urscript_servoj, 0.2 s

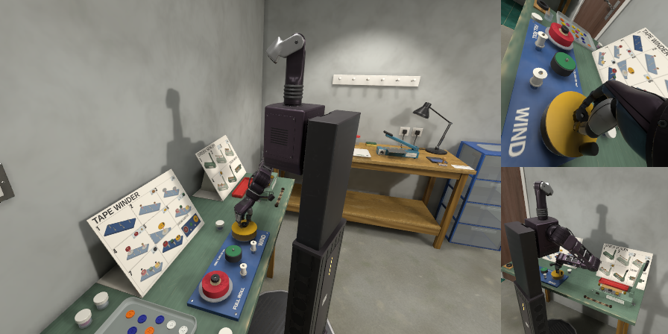R joints 43 19 -113 126 5 -65 50, 184 98 79, -1 0 -100, 31 95 0, 12, tips 10 21 104, 16 54 105, 5 38 59, -8 35 51, -18 34 48. Torso joints 792. Base. Camera -344 758 686, 56 -74 -38, -80 -61 1
servoj([0.7555, 0.3353, -1.9658, 2.2072, 0.0939, -1.1413, 0.8811])
rq_move(216)
set_thumb([0.010, 0.021, 0.104])
set_index([0.016, 0.054, 0.105])
set_middle([0.005, 0.038, 0.059])
set_ring([-0.008, 0.035, 0.051])
set_little([-0.018, 0.034, 0.048])
set_torso([0.792])
set_base([0.000, 0.000, 0.0000])

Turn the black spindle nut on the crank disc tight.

servoj([0.7550, 0.3348, -1.9657, 2.2084, 0.0940, -1.1438, 0.8818])
rq_move(255)
set_thumb([0.016, 0.028, 0.102])
set_index([0.013, 0.049, 0.103])
